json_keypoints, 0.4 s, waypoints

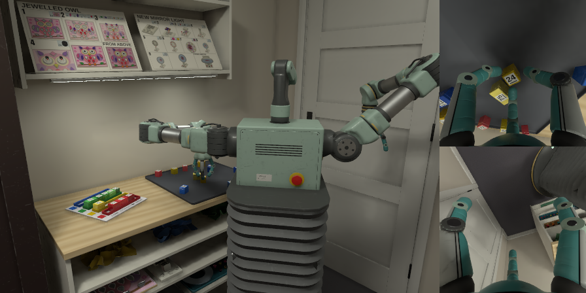R 347 -363 238, 0 0 -100, 0 100 0, 142, tips 0 -82 147, 71 41 147, -71 41 147. L 408 374 44, 0 0 -100, -99 -16 0, 44, tips 0 30 146, 26 -15 147, -26 -15 147. Base. Camera -1050 -6 584, 95 19 -25, 20 -98 -1
{"right": {"points": [347.4, -363.0, 357.6, 347.2, -443.8, 237.5, 347.1, -281.7, 237.8], "thumb": [0.0, -81.8, 146.7], "index": [70.7, 40.8, 146.7], "middle": [-70.7, 40.8, 146.7]}, "left": {"points": [408.0, 374.6, 164.3, 376.7, 369.1, 44.3, 440.0, 379.1, 44.4], "thumb": [0.0, 29.9, 146.1], "index": [26.1, -15.4, 146.5], "middle": [-25.9, -15.0, 146.7]}, "base": [0.0, 0.0, 0.000]}

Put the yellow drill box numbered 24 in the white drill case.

{"right": {"points": [347.1, -363.0, 357.7, 347.0, -443.9, 237.6, 346.9, -281.8, 237.8]}, "left": {"points": [407.6, 374.3, 153.6, 386.9, 370.4, 33.5, 429.3, 377.1, 33.6], "thumb": [0.0, 22.9, 145.2], "index": [18.8, -10.7, 145.1], "middle": [-18.0, -10.4, 145.3]}}
